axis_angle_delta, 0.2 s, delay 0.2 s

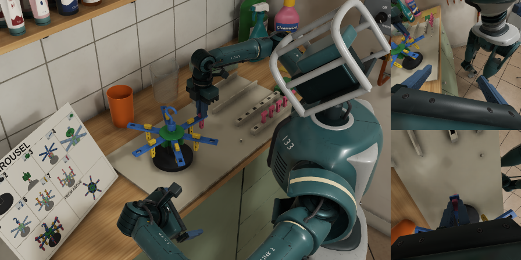R 419 -310 136, 2 -1 -100, -83 55 -2, 11. L 348 173 185, -37 -71 -60, -65 66 -38, 110. Base. Camera 138 927 1091, 19 -75 -63, -97 -24 0

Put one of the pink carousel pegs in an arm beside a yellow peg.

right position: 0.1 0.0 0.0; rotation: 1.00 -0.02 0.09 0.1; gripper: 2.7
left position: 0.0 0.0 0.0
base: 0.0 0.0 0.0
